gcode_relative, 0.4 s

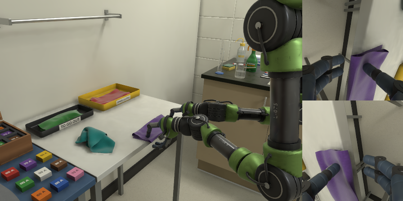R 494 -78 -3, 66 0 -75, -75 9 -66, 40, tips 0 -31 146, 12 26 147, -12 26 147. L 495 105 -2, 66 0 -75, 75 8 66, 32, tips 0 26 144, 12 -23 145, -12 -23 145. Base. Camera -14 890 549, 51 -77 -37, -83 -56 2

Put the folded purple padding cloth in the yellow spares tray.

T1 G91 G1 X-4.4 Y0.0 Z1.2 A0.2 B-2.0 C0.0 S26.4
T1 M100 (thumb) 0.0 5.3 0.3
T1 M100 (index) 0.0 -6.0 -0.3
T1 M100 (middle) 0.0 -6.0 -0.3
T2 G91 G1 X-3.6 Y0.2 Z0.7 A-0.2 B-1.5 C0.0 S10.3
T2 M100 (thumb) 0.0 -5.5 -1.2
T2 M100 (index) 0.0 5.1 -0.5
T2 M100 (middle) 0.0 5.2 -0.5
